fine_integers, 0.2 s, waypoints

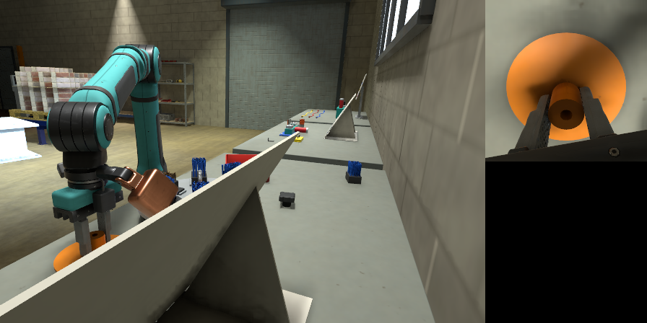R 268 -589 26, 0 0 -100, 17 98 0, 34. Camera 642 -1020 331, -20 94 -26, 98 22 2
26771,-58877,2575,-2745,-31271,-14,3368

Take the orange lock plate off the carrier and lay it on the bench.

26792,-58884,2540,-2746,-31271,-18,6290
